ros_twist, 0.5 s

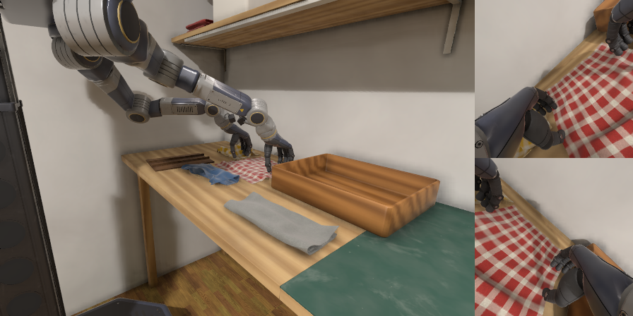R 627 -78 794, 2 0 -100, 99 11 2, 45, tips 15 17 125, 21 77 125, 4 77 125, -12 78 122, -28 80 109. L 628 135 795, 2 0 -100, -99 10 -2, 45, tips 15 -17 124, 21 -76 125, 4 -77 125, -13 -77 122, -27 -79 109. Base. Camera 0 -721 1070, 56 78 -27, 82 -58 1

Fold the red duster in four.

right_twist: {linear: {x: -0.007, y: -0.001, z: -0.032}, angular: {x: 0.00, y: 0.00, z: 0.00}}
right_gripper: {position: 0.045}
right_thumb: {thumb_x: 0.000, thumb_y: 0.000, thumb_z: 0.000}
right_index: {index_x: 0.000, index_y: 0.000, index_z: 0.000}
right_middle: {middle_x: 0.000, middle_y: 0.000, middle_z: 0.000}
right_ring: {ring_x: 0.000, ring_y: 0.000, ring_z: 0.000}
right_little: {little_x: 0.000, little_y: 0.000, little_z: 0.000}
left_twist: {linear: {x: -0.001, y: -0.002, z: -0.032}, angular: {x: 0.00, y: 0.00, z: 0.00}}
left_gripper: {position: 0.045}
left_thumb: {thumb_x: 0.000, thumb_y: 0.000, thumb_z: 0.000}
left_index: {index_x: 0.000, index_y: 0.000, index_z: 0.000}
left_middle: {middle_x: 0.000, middle_y: 0.000, middle_z: 0.000}
left_ring: {ring_x: 0.000, ring_y: 0.000, ring_z: 0.000}
left_little: {little_x: 0.000, little_y: 0.000, little_z: 0.000}
cmd_vel: {linear: {x: 0.000, y: 0.000}, angular: {z: 0.000}}
